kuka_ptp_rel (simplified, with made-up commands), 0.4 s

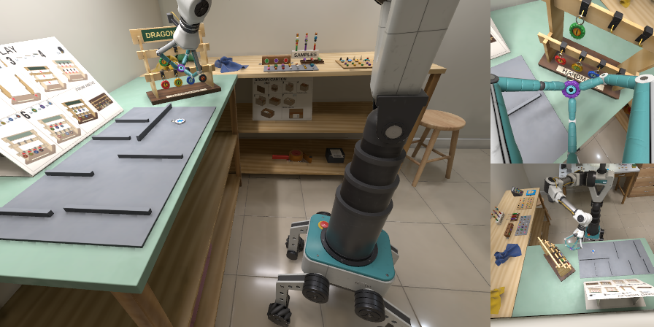R joints 113 28 -114 91 -115 77 23, 712 -158 939, 55 -32 -77, -66 -73 -17, 28, tips 0 -21 166, 18 10 166, -17 10 166. Torso joints 302. Base. Camera 145 608 1143, 31 -75 -58, -93 -35 -5

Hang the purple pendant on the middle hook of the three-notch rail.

PTP_REL {A1 -0.53, A2 -1.51, A3 -1.92, A4 -2.19, A5 -9.91, A6 5.87, A7 16.14}
GRIP(13.4)
